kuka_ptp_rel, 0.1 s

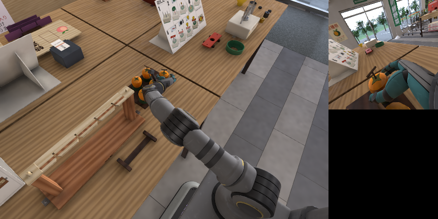R joints -4 70 -36 69 127 -39 18, 602 -335 52, 69 -58 -42, -68 -73 -12, 60, tips 12 3 105, 18 75 105, 3 76 106. Torso joints 512. Base. Camera 213 255 757, 30 -49 -82, -80 -60 6

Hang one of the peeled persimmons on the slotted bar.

PTP_REL {A1 0.05, A2 0.00, A3 0.05, A4 -0.04, A5 -0.04, A6 -0.03, A7 -0.01}
GRIP(59.7)
